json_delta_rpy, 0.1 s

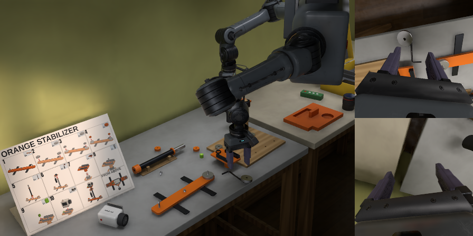R 395 -309 104, 0 0 -100, 0 100 0, 94. L 249 230 81, 1 0 -100, 80 60 1, 58. Base. Camera -32 1708 1049, 29 -84 -46, -95 -30 -6

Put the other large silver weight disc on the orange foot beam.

{"left": {"position": {"x": -4.2, "y": -1.6, "z": -2.3}, "rotation": {"roll": 0.1, "pitch": -0.1, "yaw": 1.0}}}
